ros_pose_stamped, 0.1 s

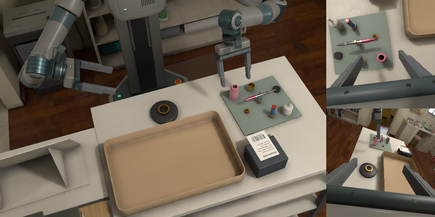R 593 -198 1155, 13 89 -44, 97 -4 22, 128. L 612 290 1007, 34 3 -94, 9 -100 0, 100. Base. Camera 1557 -156 2189, -60 9 -80, 24 97 -8
right_pose: {position: {x: 0.5927, y: -0.1983, z: 1.1553}, orientation: {x: -0.568, y: -0.629, z: -0.443, w: 0.293}}
right_gripper: {position: 0.1280}
left_pose: {position: {x: 0.6117, y: 0.2901, z: 1.0073}, orientation: {x: -0.984, y: -0.045, z: -0.173, w: 0.008}}
left_gripper: {position: 0.1000}
base: {forward: 0.0000, left: 0.0000, turn_left: 0.000}

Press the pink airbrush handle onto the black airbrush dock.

right_pose: {position: {x: 0.5926, y: -0.1986, z: 1.1552}, orientation: {x: -0.568, y: -0.629, z: -0.443, w: 0.293}}
left_pose: {position: {x: 0.6118, y: 0.2899, z: 0.9944}, orientation: {x: -0.984, y: -0.044, z: -0.173, w: 0.008}}
base: {forward: 0.0001, left: 0.0000, turn_left: 0.000}
